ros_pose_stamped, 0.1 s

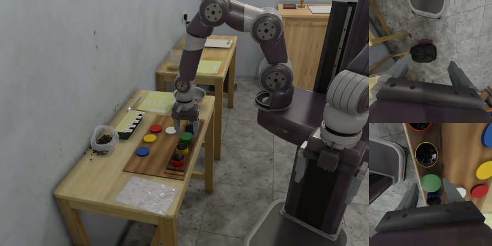R 199 -467 68, 0 0 -100, 45 -89 0, 62. L 404 89 280, 0 0 -100, 0 100 0, 94. Base. Camera 934 162 755, -63 -55 -55, -63 77 -4
right_pose: {position: {x: 0.1987, y: -0.4668, z: 0.0678}, orientation: {x: 0.973, y: 0.231, z: 0.001, w: 0.000}}
right_gripper: {position: 0.0622}
left_pose: {position: {x: 0.4038, y: 0.0894, z: 0.2800}, orientation: {x: 0.000, y: -1.000, z: -0.001, w: 0.001}}
left_gripper: {position: 0.0940}
base: {forward: 0.0000, left: 0.0000, turn_left: 0.000}

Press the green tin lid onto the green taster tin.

right_pose: {position: {x: 0.1988, y: -0.4666, z: 0.0694}, orientation: {x: 0.973, y: 0.231, z: 0.001, w: -0.002}}
right_gripper: {position: 0.0282}
left_pose: {position: {x: 0.4037, y: 0.0897, z: 0.2800}, orientation: {x: 0.000, y: -1.000, z: -0.001, w: 0.001}}
base: {forward: -0.0001, left: -0.0002, turn_left: 0.000}
